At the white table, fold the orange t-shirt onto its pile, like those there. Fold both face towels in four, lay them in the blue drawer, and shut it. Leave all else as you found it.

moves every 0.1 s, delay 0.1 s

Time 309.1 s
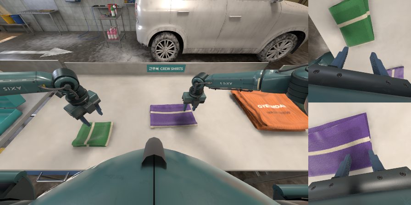C548 R549632351500600499600500504046e593542301 L427606318500600500550500587058e371527273 E500548

R502518499
R502517499
R501514499
R500511500
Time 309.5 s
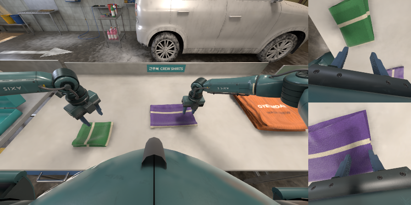C548 R550639350500600499600500504046e592546302 L427606318500600500550500587058e371527273 E500548

R500507500
R500505500
hold
hold
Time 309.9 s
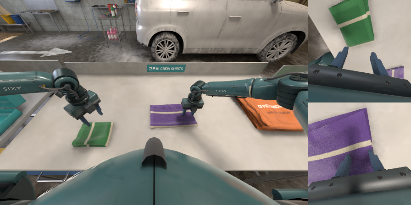C548 R550643350500600499600500504046e591548302 L427606318500600500550500587058e371527273 E500548

hold
R500502500
R500503500
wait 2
R500502500500500500490
R500502500500500500490
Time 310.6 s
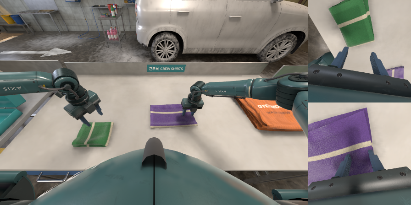C548 R550643350500600500600500504046e591548302 L427606318500600500550500587058e371527274 E500548

R500502500500500500490
R500502499500500500492
hold
hold
